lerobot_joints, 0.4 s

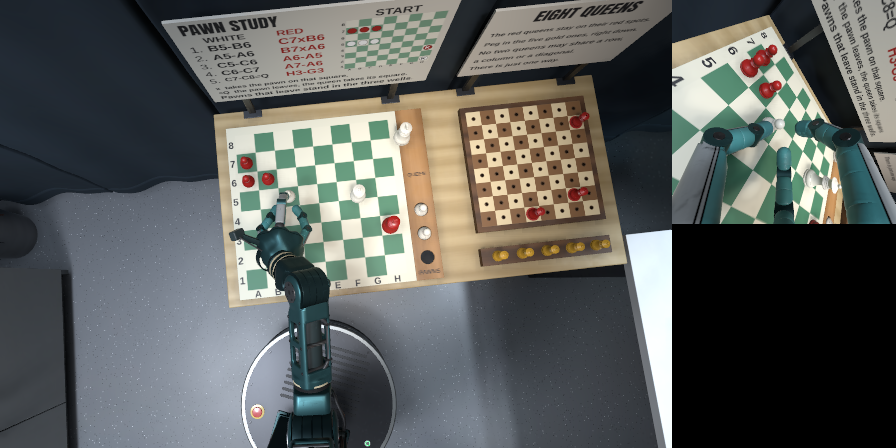R joints -18 5 102 33 -76 48, 539 200 65, 79 20 -57, 49 -77 41, 31, tips 0 -24 152, 21 12 152, -21 12 152. Torso joints 701. Base. Camera 419 56 1015, 12 3 -99, 26 -96 0
{"j1.pos": -17.8, "j2.pos": 5.2, "j3.pos": 102.1, "j4.pos": 33.0, "j5.pos": -75.8, "j6.pos": 47.5, "grip.pos": 21, "thumb_x.pos": 0.0, "thumb_y.pos": -23.8, "thumb_z.pos": 151.9, "index_x.pos": 20.7, "index_y.pos": 11.9, "index_z.pos": 152.2, "middle_x.pos": -20.6, "middle_y.pos": 11.9, "middle_z.pos": 151.9, "t1.pos": 700.7, "forward.pos": 0.0, "left.pos": 0.0, "turn_left.pos": 0.0}

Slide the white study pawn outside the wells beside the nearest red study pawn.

{"j1.pos": -17.6, "j2.pos": 8.6, "j3.pos": 92.8, "j4.pos": 34.0, "j5.pos": -70.9, "j6.pos": 44.0, "grip.pos": 21, "thumb_x.pos": 0.0, "thumb_y.pos": -23.9, "thumb_z.pos": 151.9, "index_x.pos": 20.1, "index_y.pos": 12.1, "index_z.pos": 152.2, "middle_x.pos": -20.9, "middle_y.pos": 11.6, "middle_z.pos": 151.9, "t1.pos": 700.7, "forward.pos": 0.0, "left.pos": 0.0, "turn_left.pos": 0.0}
